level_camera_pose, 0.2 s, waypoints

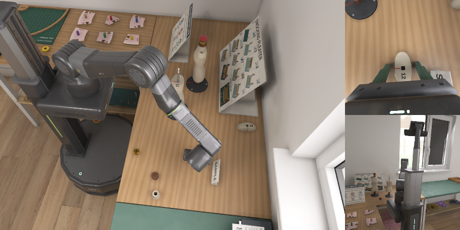R 121 1079 486, 8 88 46, 98 0 -17, 70. Base. Camera 1096, 1 84 54, 100 -1 0
R530770372508588546598500483070 B500500500

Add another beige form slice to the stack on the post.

R530770372508588546599500483039
